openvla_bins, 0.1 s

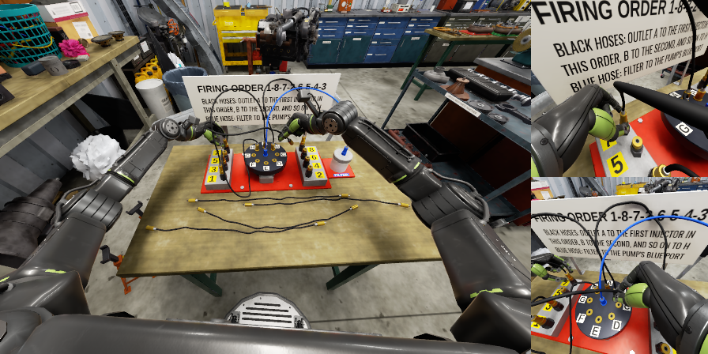R 56 -142 621, -64 46 61, 7 -76 65, 0, tips 13 41 126, 17 49 125, 6 45 63, -10 43 56, -22 42 51. L -173 -149 730, 58 47 67, -14 86 -48, 11, tips 15 -28 124, 15 -66 126, 6 -43 73, -10 -41 65, -22 -40 58. Base. Head 3 49. Camera 570, 0 -65 -76

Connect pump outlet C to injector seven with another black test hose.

128 128 128 128 128 128 0 128 128 128 128 128 128 128 128 128 128 128 128 128 128 128 119 128 127 128 128 128 36 128 128 128 128 128 128 128 128 128 128 128 128 128 128 128 128 128 128 128 128
